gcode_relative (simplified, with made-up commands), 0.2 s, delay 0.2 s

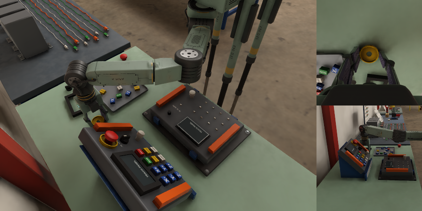R 825 -12 22, 0 0 -100, 100 -3 0, 52. Base. Camera 962 545 716, -41 -49 -77, -74 67 -3

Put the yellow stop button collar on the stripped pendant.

G91 G1 X-28.3 Y25.8 Z32.2 A0.0 B0.0 C0.0 S43.3
